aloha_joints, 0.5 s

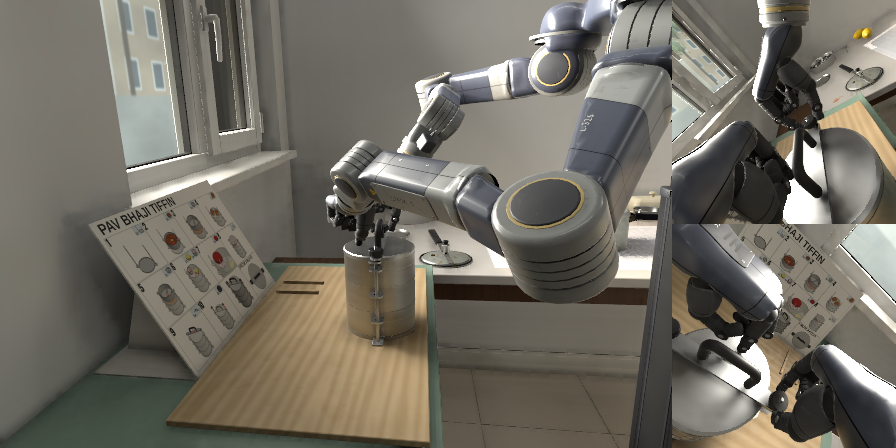R joints 34 82 -105 117 38 -80 92, 434 -78 188, 1 0 -100, 100 1 1, 10, tips 10 29 125, 18 63 126, 6 44 69, -10 42 62, -22 41 56. L joints 46 56 -88 93 91 -46 -44, 472 5 180, 10 -33 -94, -25 90 -35, 0, tips 21 -44 80, 17 -49 125, 6 -43 74, -10 -40 66, -22 -39 60. Torso joints 634. Base. Camera 354 830 429, 18 -95 -25, -98 -18 -5
[0.804, 0.975, -1.529, 1.620, 1.594, -0.797, -0.762, 0.00, 0.021, -0.044, 0.080, 0.017, -0.049, 0.125, 0.006, -0.043, 0.074, -0.010, -0.040, 0.066, -0.022, -0.039, 0.060, 0.586, 1.433, -1.831, 2.049, 0.662, -1.397, 1.610, 0.10, 0.010, 0.029, 0.125, 0.018, 0.063, 0.126, 0.006, 0.044, 0.069, -0.010, 0.042, 0.062, -0.022, 0.041, 0.056, 0.634, 0.000, 0.000, 0.000]

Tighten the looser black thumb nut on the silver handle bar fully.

[0.793, 0.967, -1.544, 1.600, 1.580, -0.796, -0.768, 0.00, 0.021, -0.044, 0.080, 0.017, -0.047, 0.124, 0.006, -0.043, 0.074, -0.010, -0.040, 0.066, -0.022, -0.039, 0.060, 0.586, 1.434, -1.828, 2.047, 0.667, -1.397, 1.608, 0.18, 0.014, 0.023, 0.124, 0.016, 0.068, 0.125, 0.006, 0.044, 0.069, -0.010, 0.042, 0.061, -0.021, 0.041, 0.055, 0.633, 0.000, 0.000, 0.000]
